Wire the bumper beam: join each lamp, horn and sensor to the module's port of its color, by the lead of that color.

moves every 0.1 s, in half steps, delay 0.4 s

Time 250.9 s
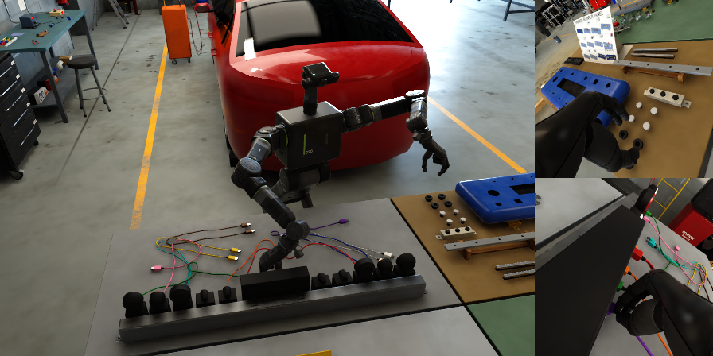C534 R493788515501599487401499484000t512540624i523551625m506549625r490543556l478542551e472713582 L671744625494599488411500545045t515483624i523424625m506423625r490460566l478461560e674703719

R509494489
R510492485
R514492480
R514492480
R515492482
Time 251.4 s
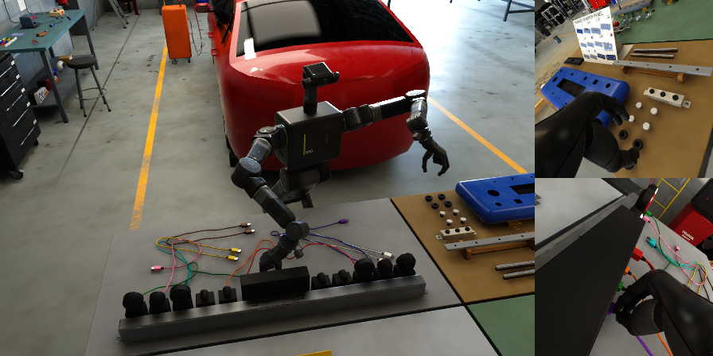C534 R493788515501599488401499484000t512540624i523551625m506549625r490543556l478542551e472713582 L671744625494599487411500545045t515483624i523424625m506423625r490460566l478461560e674703719

hold
R515490482
R512490482
R512488482
R511488481
R511490481
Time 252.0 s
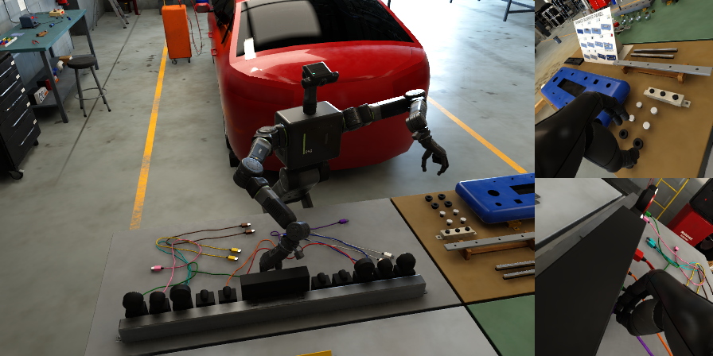C534 R493788514501599489401499485000t512541624i522551625m506549625r490543556l478542551e474714582 L670744626494599487411500545045t515483624i523424625m506423625r490460566l478461560e674703719

R508492481
hold
R511494481
hold
R511496486
R510496490
R508494496
R506494502
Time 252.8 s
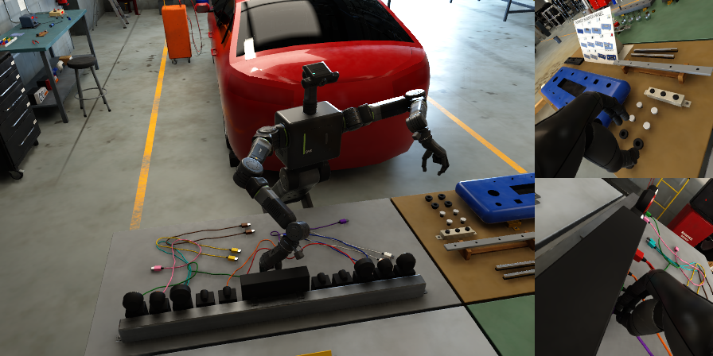C534 R493788514501599489401499485000t512540624i522551625m506549625r490543556l478542551e474714582 L670744626494599487411500545045t515483624i523424625m506423625r490460566l478461560e674703718

R506494502
hold
hold
R506494499t508536480i496482491m498481489 L496502505500492500500t500503500i500497500m500497500
Rt506524488i498492495m499491494r500499502l500499501 L489504507500482500500
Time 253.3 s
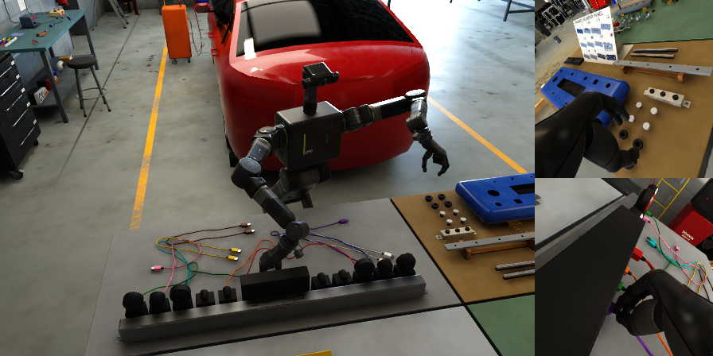C534 R493788515501599487401499484000t512540624i523551625m506549625r490543556l478542551e472713582 L671744625494599488411500545045t515483624i523424625m506423625r490460566l478461560e674703719

Rt503498498i501510500m500511499r500499504l501498505 L478508508500468500500
Rt503479500i501521500m500524500r500498508l500499506 L468510510500456500500
R501492498t503474501i502523500m501527501r500499505l501498507 L463512511500448500500
R499488502t501476501i501522500 L459514512500444500500
R497476510t500491500i500509500m500507500r500500502 L459514512501444498500e487462427
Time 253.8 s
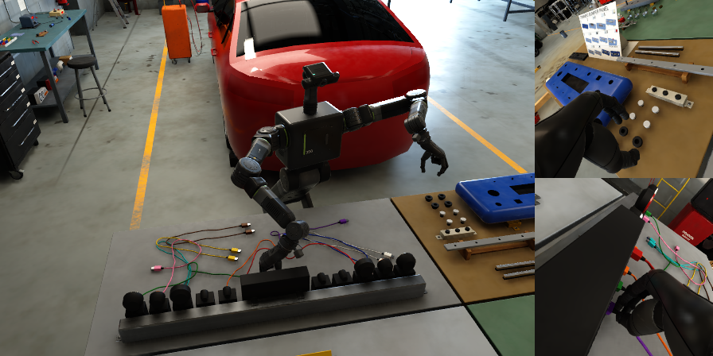C534 R493788515501599487401499484000t512541623i523552625m506550625r490542557l478541551e471713582 L669745626495599487407500537049t515485624i523421625m506421625r490460566l478461560e674702717

R496456520i499501500l500500501 L459514512501444498500e485464428
R495428535500496500500t500502500m500499500r500500502l500500501 L460512514500442500500e482472428
R496412546500490500500r500500502 L459514515500442500500e481478429
R499416554500476500500 L460514514500442500500e475470433
R505426556500462500500 L459514512500442500500e471468437
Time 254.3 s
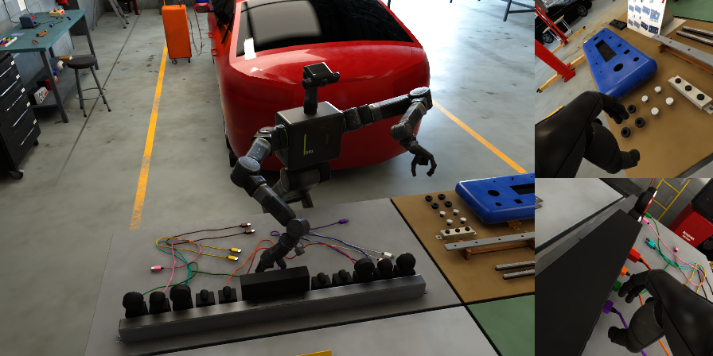C534 R494785516502599487401499484048t515515624i524579625m506577625r490541564l479539559e471712583 L660749628502599486400501490050t515486624i523421625m506420625r490460566l478461560e673694702

R512440554500450500500 L460514511500442500500e476482444
R515450551502444501500 L461516512500444500500e481498451
R518452551502440501500 L463514511499444502500e483502458
R516452552501440498500 L461514512499442502500
R516450552501440498500 L461514512500442500500
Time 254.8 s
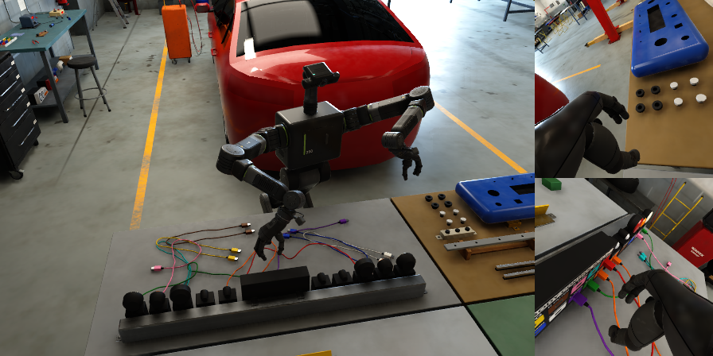C534 R494765528504599487407499463045t516517624i524577625m506576625r490540566l479539560e457701590 L649753632509599489419501441050t515486624i523421625m506420625r490460566l478461560e667686684

R515450551500442500500 L461514512500444500500
R516452550500442500500 L461516512500444500500
R516456547500446500500 L463516513499442502500
R513466537500460500500 L463516513499442502500e498506490
R509476523500474500500 L464514512500442500500e499504494
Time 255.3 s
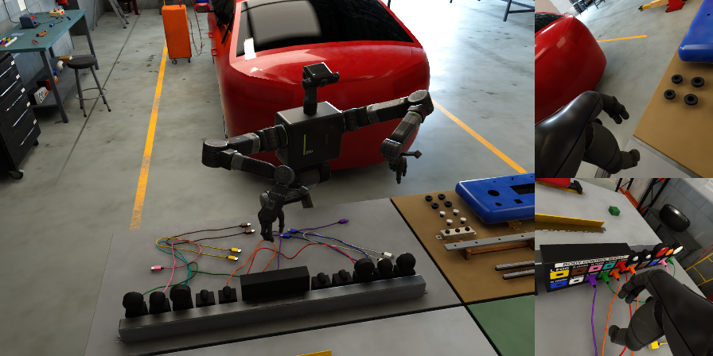C534 R499752543510599492443499418044t516517624i524577625m506576625r490540566l479539560e438701603 L638758635514599495463501407050t515486624i523421625m506420625r490460566l478461560e662687672

R505488512503486500500 L463514511500442500500e504512498
L463516511500444500500e512520505
R502498501500500500500 L465514510499446502500
L470512511499450502500
R500498503 L478510511500462500500
